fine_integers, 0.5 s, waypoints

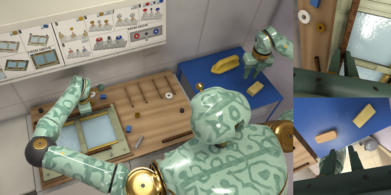R 399 -366 1060, 0 0 -100, -25 -97 0, 28. L 548 335 940, 16 2 -99, -99 2 -16, 11. Base. Camera -158 325 1938, 55 -21 -81, -35 -94 1
39929,-36626,105969,-31163,3959,-47,2828,54752,33503,94040,-21063,21481,-1500,1086,0,0,0

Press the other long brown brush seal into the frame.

39950,-36636,105954,-31169,3960,-40,2828,57362,38831,90669,-21132,21183,-1594,0,0,6,3
